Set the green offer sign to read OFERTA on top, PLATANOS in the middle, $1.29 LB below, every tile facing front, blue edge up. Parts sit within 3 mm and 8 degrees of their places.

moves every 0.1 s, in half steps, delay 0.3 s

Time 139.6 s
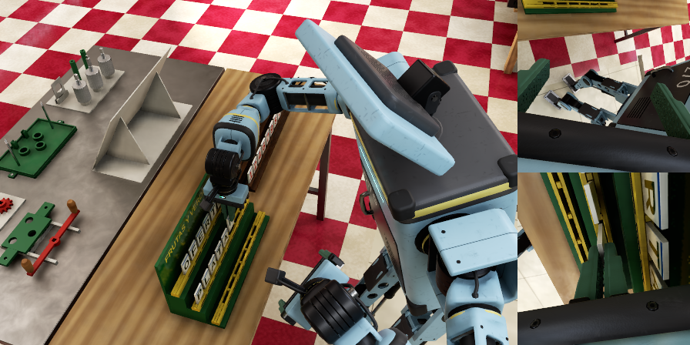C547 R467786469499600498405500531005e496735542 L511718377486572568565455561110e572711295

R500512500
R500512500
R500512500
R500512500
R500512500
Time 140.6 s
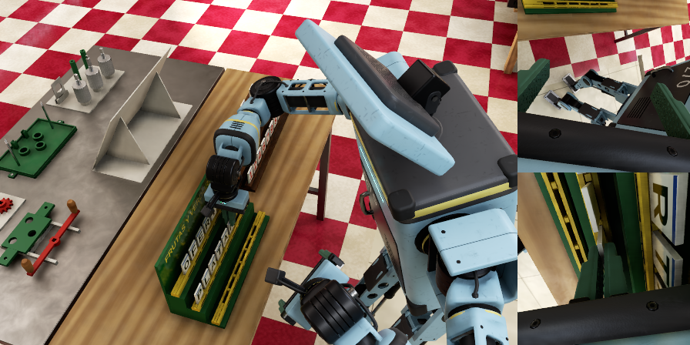C547 R467792469499600499405500531005e496738541 L511718377486572568565455561110e572711295

R500500500500500500509
hold
hold
R500488500
R500466500
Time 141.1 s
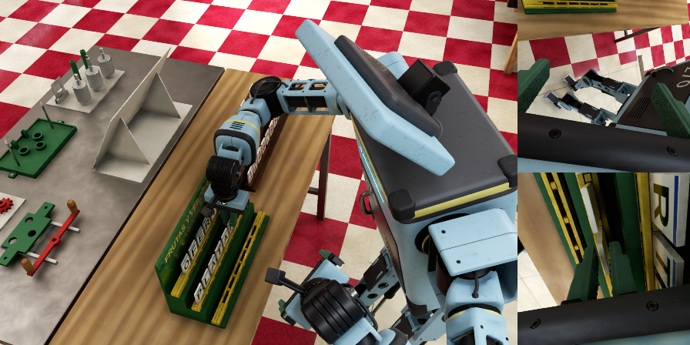C547 R466792469499600499405500531015e496738541 L511718377486572568565455561110e572711295

R500440513
R503420536
R508428571499500498507
R511460607
R512492631500500500494
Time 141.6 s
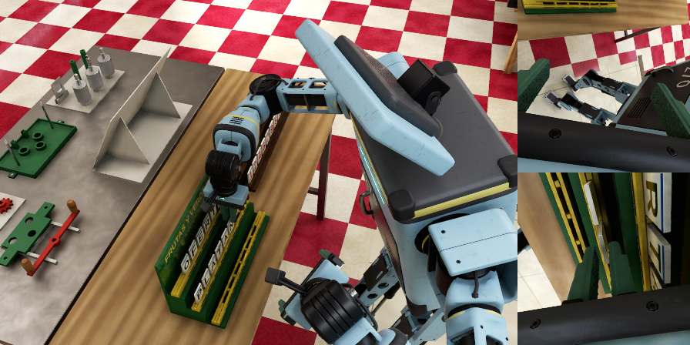C547 R467785470499600499405499531014e496735542 L511718377486572568565455561110e572711295

R513506638
R512510637
R509512636502498499508
R506512636
R503514636499500498500
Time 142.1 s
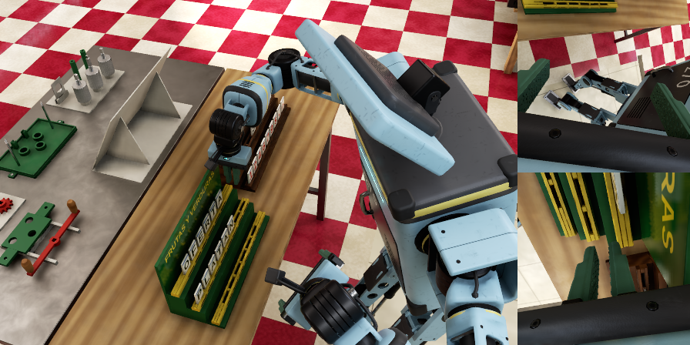C547 R469776498499600499405499530013e511727563 L511718377486572568565455561110e572711295

R500520622
R500532600
R500536567
R499536537
R498526514
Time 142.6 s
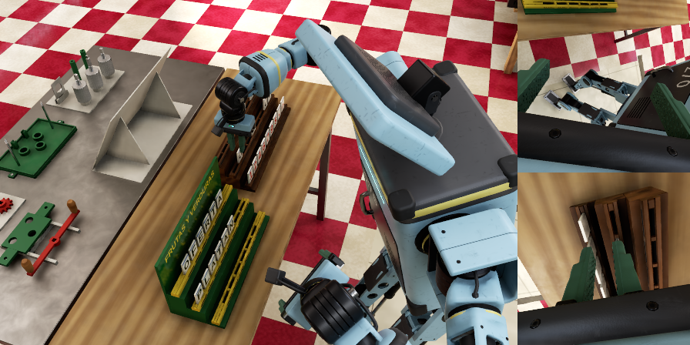C547 R470780533500600498405500530021e533719578 L511718377486572568565455561110e573711295

hold
hold
hold
hold
hold
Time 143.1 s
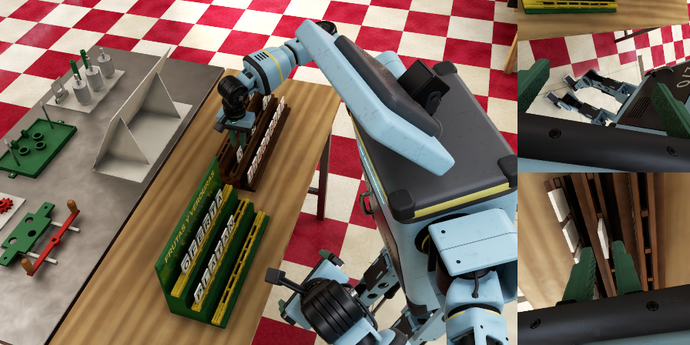C547 R470787542500600498405500530021e537718580 L511718377486572568565455561110e572711295

R500500497
hold
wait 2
R500512500503500500500
R498526501
R498532501
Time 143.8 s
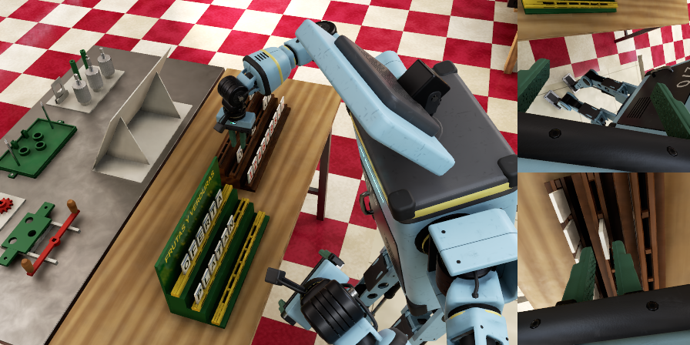C547 R470787542499600498405500530021e537718580 L511718377486572568565455561110e572711295

R500530500
R502522499
R500512500500500500480
hold
hold
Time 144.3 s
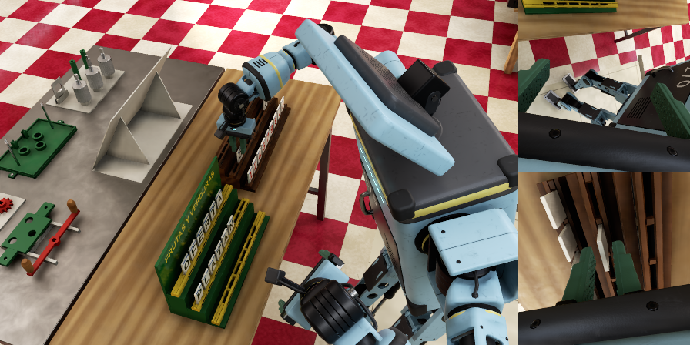C547 R470794542500600499405500530021e535720579 L511718377486572568565455561110e572711295

hold
R500496500
R500478500
R500456497
R499430480
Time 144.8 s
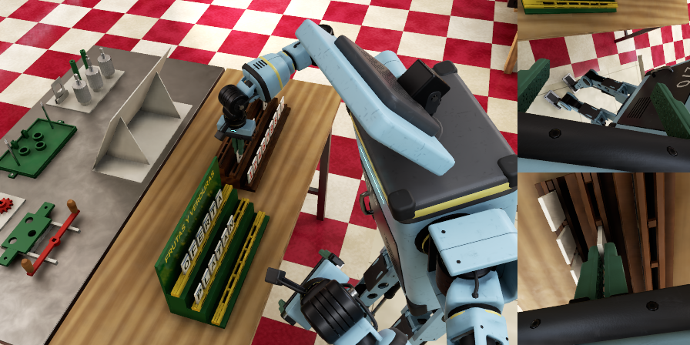C547 R469795542500600499405500530005e535720579 L511718377486572568565455561110e572711295

R498416456
R499428419e466498486
R501452389e443510474
R500472372e429522462
R499484368497502500500e420528451
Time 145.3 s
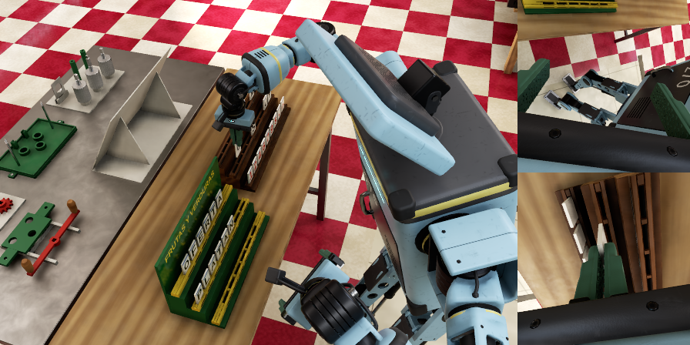C547 R470779536499600500405499530005e535718579 L511718377486572568565455561110e572711295

R499484368e417526441
R501490369e415526432
R499500373
R497522384
R499546419
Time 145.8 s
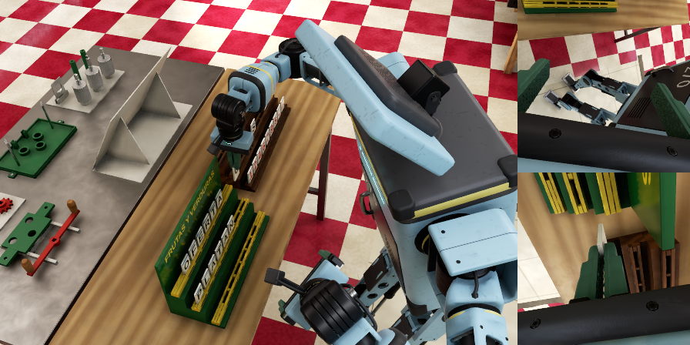C547 R470772502499600499405500531005e516723568 L511718377486572568565455561110e572711295

R499564454
R501558482
R502540496
R500520500
hold
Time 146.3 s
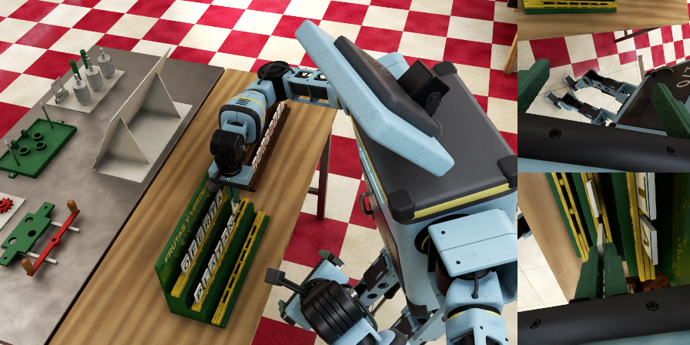C547 R470782480500600499405500531005e501732552 L511718377486572568565455561110e572711295

R500500500
hold
hold
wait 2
R501500502
hold
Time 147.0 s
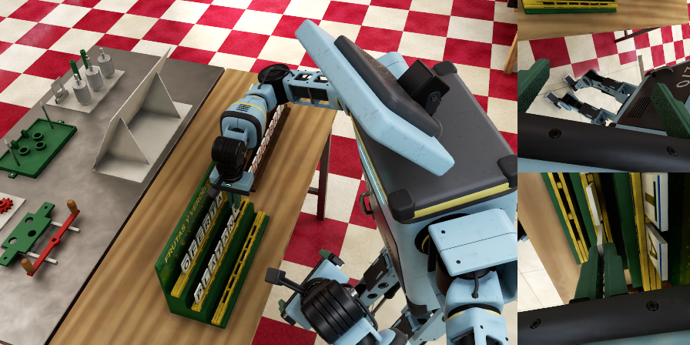C547 R470786479500600498405500531005e502734551 L511718377486572568565455561110e572711295

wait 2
R498504501
R498508501
R500510500
R500510500501500502500
R500512500
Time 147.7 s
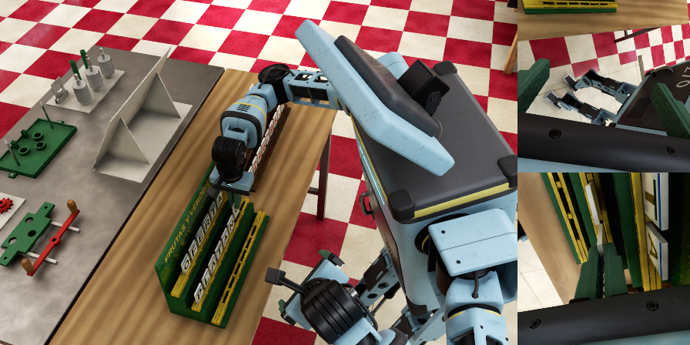C547 R470786480500600498405500531005e502734551 L511718377486572568565455561110e572711295

R502512499
R500512500
R500510500
R500512500
R500512500
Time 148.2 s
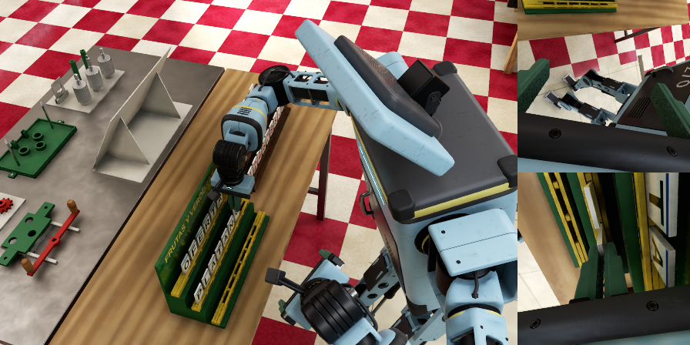C547 R470789480499600499405499531005e502735551 L511718377486572568565455561110e572711295

R500510500
R500506500
hold
hold
R500504500500500500510
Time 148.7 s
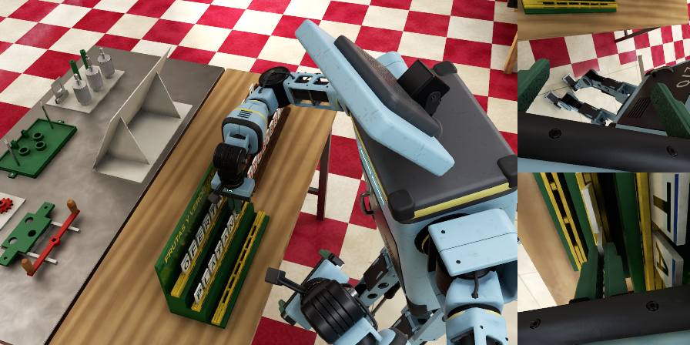C547 R470792480499600499405499531005e503737551 L511718377486572568565455561110e572711295

R500504500500500500509
hold
hold
R500488500
R500468500
R501448514
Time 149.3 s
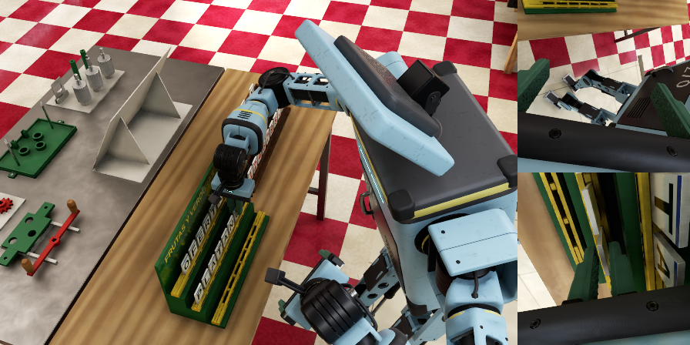C547 R470792480499600499405499531014e503737551 L511718377486572568565455561110e572711295

R504432537
R506438569499500498507
R510464602
R513488622
R514500627
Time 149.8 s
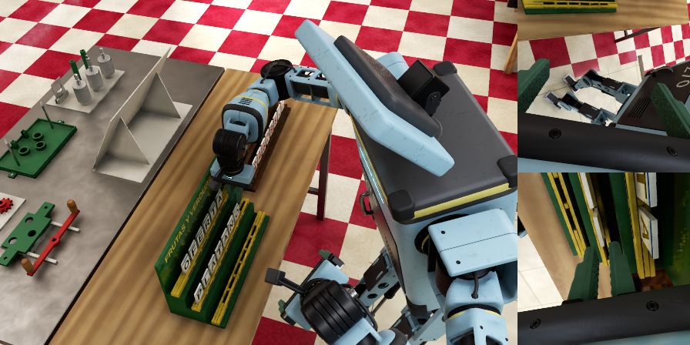C547 R471781485499600499405499531014e504732554 L511718377486572568565455561110e572711295

R514502627
R514504627
R514504627
R514504627
R515502628502498499500
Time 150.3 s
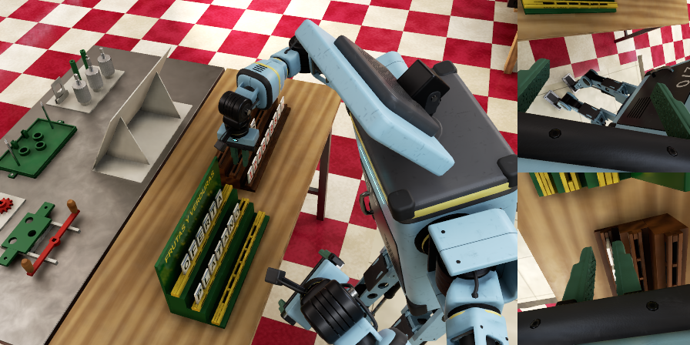C547 R474778517499600498405500531021e524723574 L511718377486572568565455561110e572711295

R515502628
R514506624
R515510621
R512518608
R511526588
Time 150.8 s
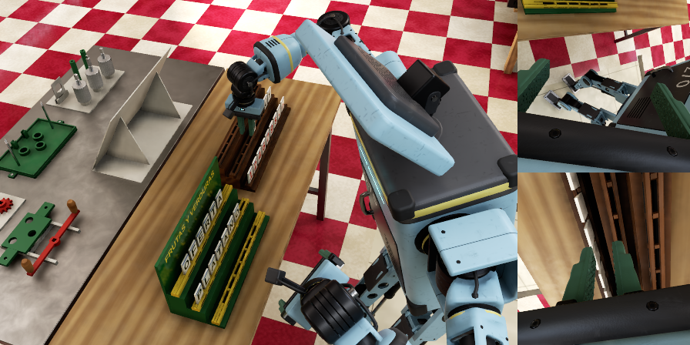C547 R477779551499600499405500530021e545712583 L511718377486572568565455561110e572711295

R509530559
R505530532
R502522512
R500510503
R499502498
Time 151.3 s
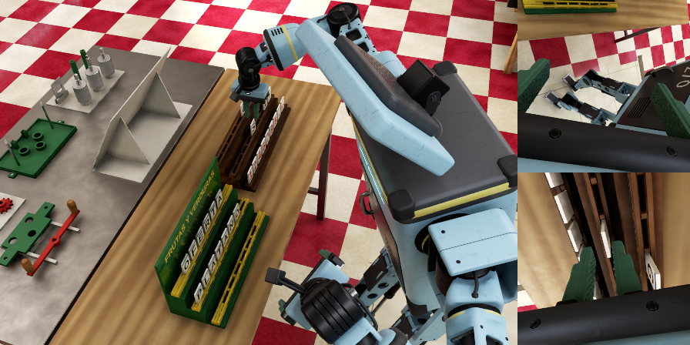C547 R480785574499600499405500530021e553707584 L511718377486572568565455561110e572711295

hold
hold
hold
R500512500
R500526500
R500532500
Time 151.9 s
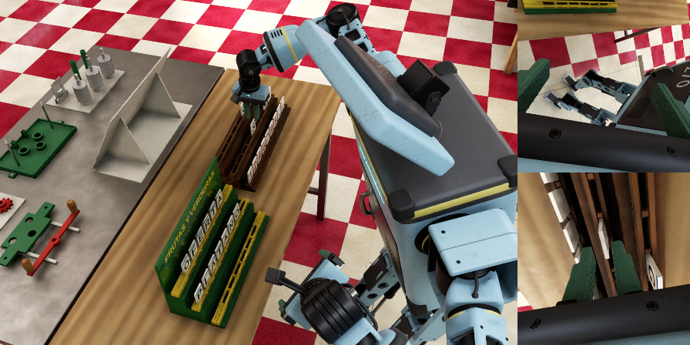C547 R480788575499600499405500530021e553707584 L511718377486572568565455561110e572711295

R498530501
R500522500
R500512500500500500480
hold
hold
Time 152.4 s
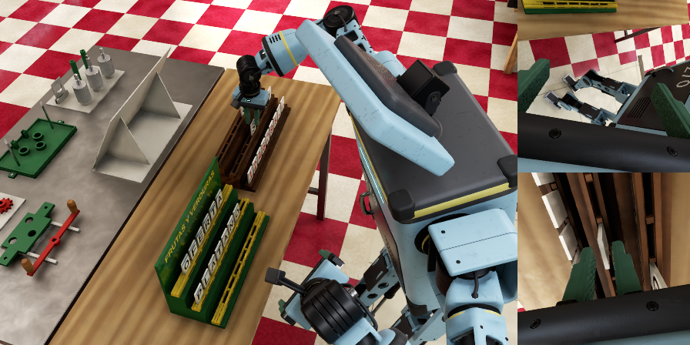C547 R480794575499600499405500530021e551709584 L511718377486572568565455561110e572711295

hold
R500496500
R499478498
R499456496
R498432478e518492503
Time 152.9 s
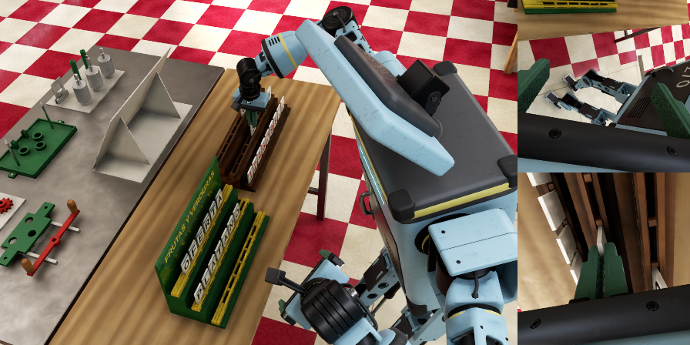C547 R480795575499600499405500530005e550709584 L511718377486572568565455561110e572711295

R497420454
R491438418
R490470385
R488492369
R487500368
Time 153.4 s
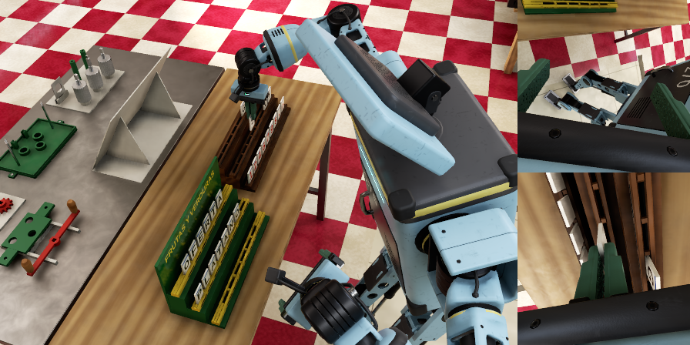C547 R479782570499600499405499530005e553708584 L511718377486572568565455561110e573711295

R488504369497502500500
R489504368
R489504368
R489504368e410540454
R489508371e408538445
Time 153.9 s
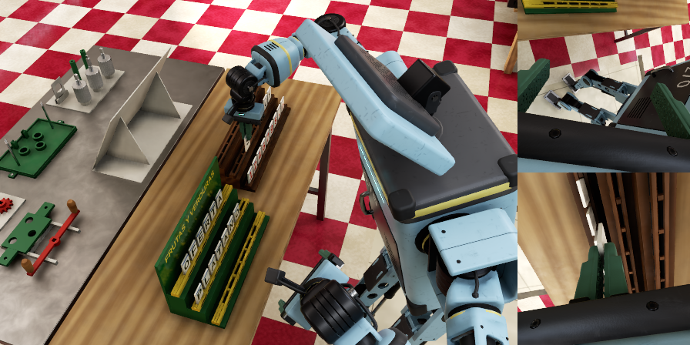C547 R477778537500600499405500530005e540714581 L511718377486572568565455561110e572711295

R488512376e412538437
R492520394
R494528418
R498534453
R500530477
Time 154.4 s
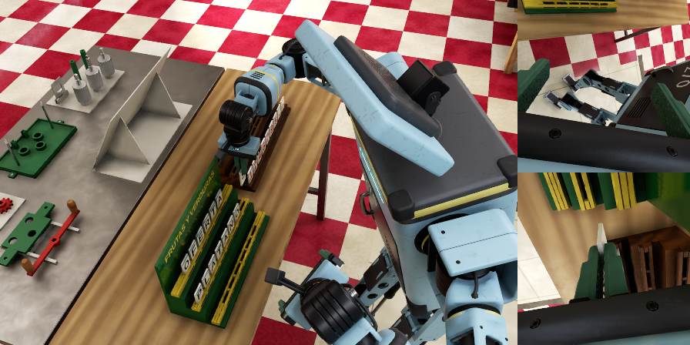C547 R475779506500600499405500531005e517726568 L511718377486572568565455561110e572711295

R499516493
hold
hold
hold
R500504500
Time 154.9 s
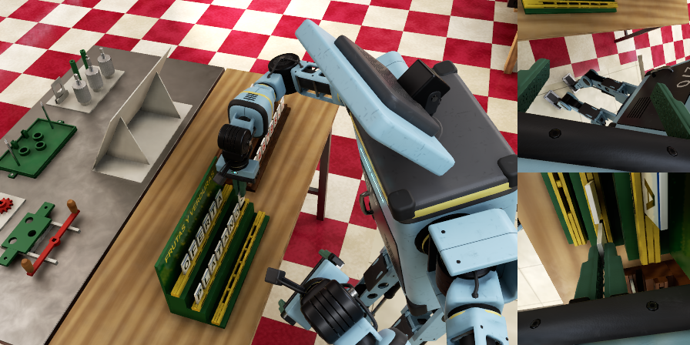C547 R474786491500600498405500531005e509732560 L511718377486572568565455561110e572711295

R500510500501500502500
R500512500
R500512500
R500512500
R500512500
R500510500
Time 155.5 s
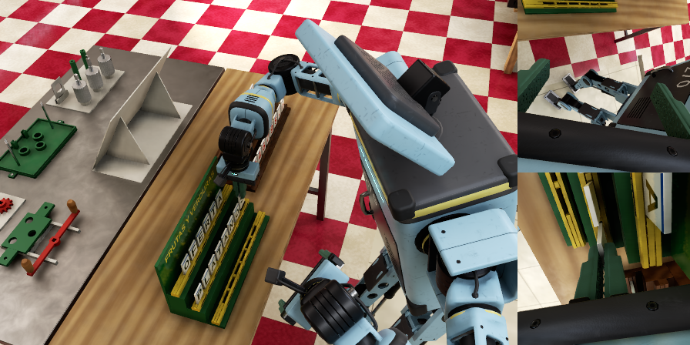C547 R474788491499600499405500531005e510732560 L511718377486572568565455561110e572711295

R500512500
R500512500
R500512500
hold
hold
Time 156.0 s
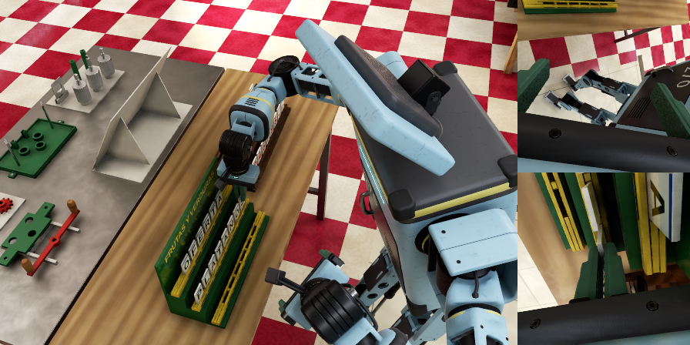C547 R474791491499600499405500531005e510734560 L511718377486572568565455561110e572711295

hold
R500500500
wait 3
R500500500500500500510
R500500500500500500509
hold
hold
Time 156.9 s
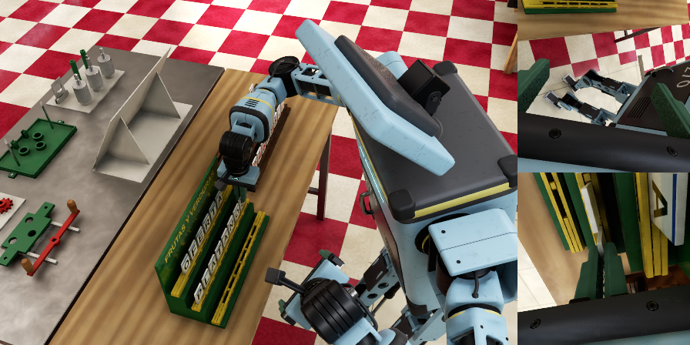C547 R474792491499600499405500531005e510734560 L511718377486572568565455561110e572711295

R500492500
R500474500
R504462515
R514466553
R522478592500502500507
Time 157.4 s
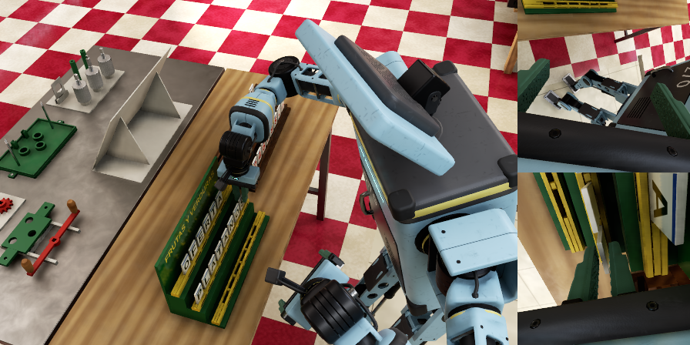C547 R474792491499600499405500531014e510734560 L511718377486572568565455561110e572711295

R528494616
R531506626
R532510628500498500500
R532512628
R532512628
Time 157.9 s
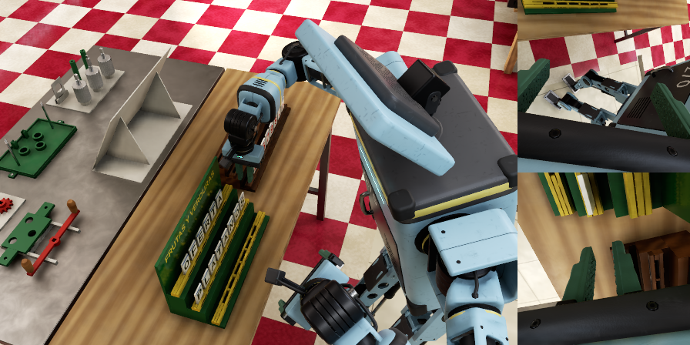C547 R478785507499600499405499532021e522726572 L511718377486572568565455561110e572711295

R532512628
R532510628
R532510628502498499500
R532512628e561466505
R531512626
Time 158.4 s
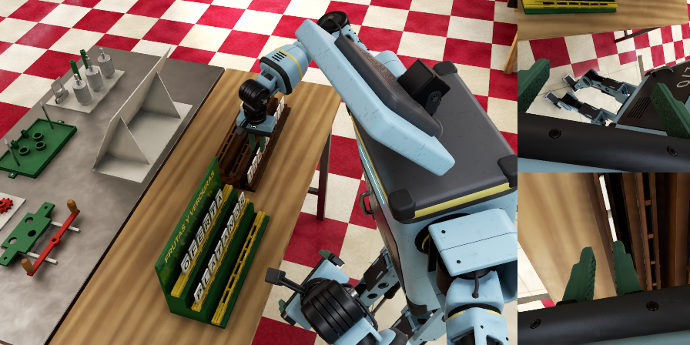C547 R486788541499600498405499531021e548711583 L511718377486572568565455561110e573711295

R530512624
R531516616
R526518597
R521518575
R512520547
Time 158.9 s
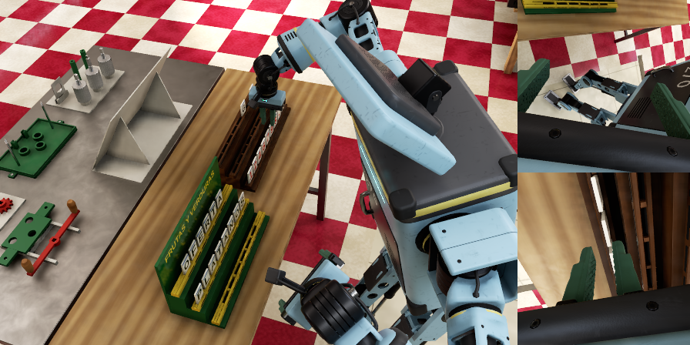C547 R494792575499600499405499530021e563701585 L511718377486572568565455561110e573711295

R504518525
R502510509
hold
hold
hold
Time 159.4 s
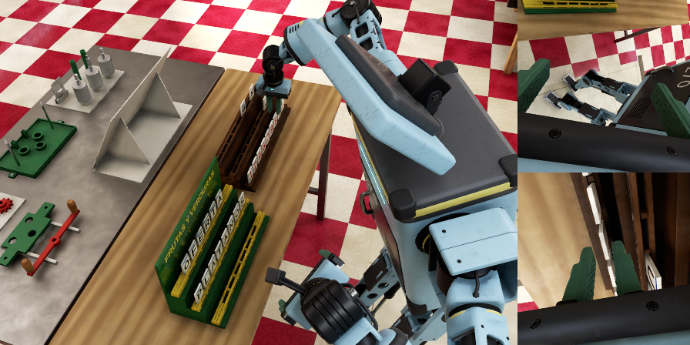C547 R498797593499600499405499530021e564701585 L511718377486572568565455561110e573711295

R499512498
R499524498
R500532497
R502530499
R500522500
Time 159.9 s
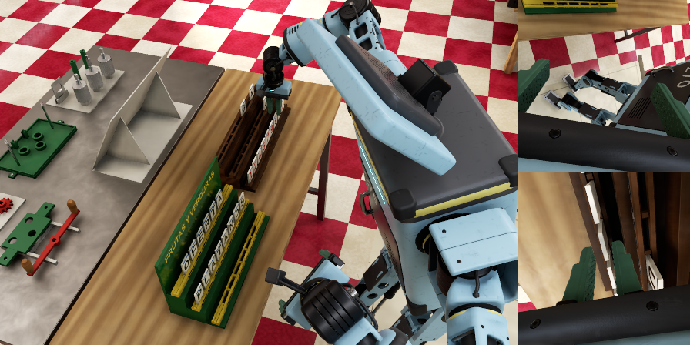C547 R498799593499600499405499530021e563701585 L511718377486572568565455561110e573711295

R498510501500500500480
R500504500
hold
hold
R500496500
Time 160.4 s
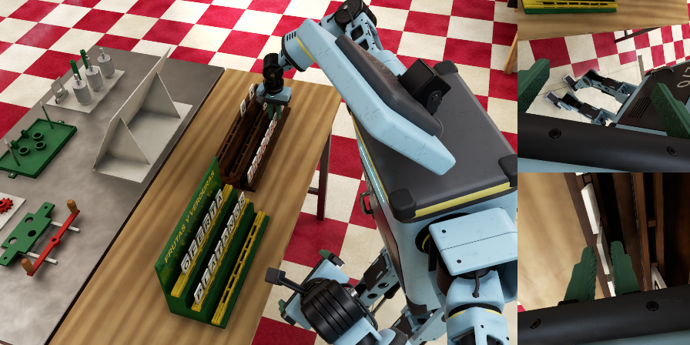C547 R498804593499600499405499530011e560703585 L511718377486572568565455561110e573711295

R500478500
R500454500
R500422500e534480498
R498396497
R494386479499500498500
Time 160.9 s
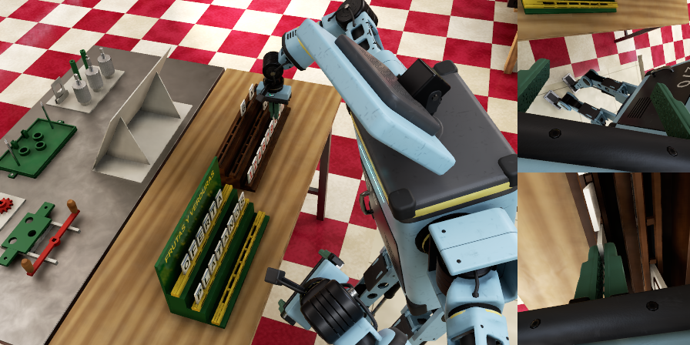C547 R498801593499600499405499530005e561703585 L511718377486572568565455561110e573711295

R489392455
R482428420
R476466389e488506502
R472492372e468522505
R469502368e454530506
